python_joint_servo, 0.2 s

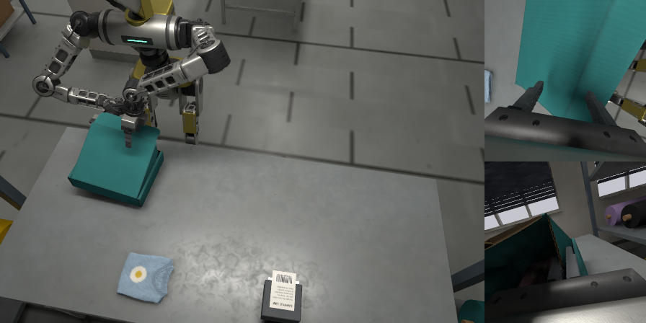R joints 44 39 -104 120 -57 -102 106, 416 -147 132, 99 -13 9, -13 -99 -4, 6. L joints 118 25 -118 113 97 -53 -7, 414 28 194, 21 -22 -95, -98 0 -21, 81. Torso joints 426. Base. Camera 1109 530 1207, -53 -7 -84, -13 99 0
right.servo_j([0.765, 0.684, -1.821, 2.093, -0.999, -1.775, 1.855])
right.gripper.move(0.006)
left.servo_j([2.054, 0.434, -2.061, 1.979, 1.692, -0.919, -0.121])
left.gripper.move(0.081)
torso.move(0.426)
base.move(0.000, 0.000, 0.000)

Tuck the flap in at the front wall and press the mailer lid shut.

right.servo_j([0.770, 0.700, -1.837, 2.108, -1.018, -1.747, 1.872])
left.servo_j([2.053, 0.429, -2.075, 1.981, 1.647, -0.901, -0.093])
left.gripper.move(0.080)
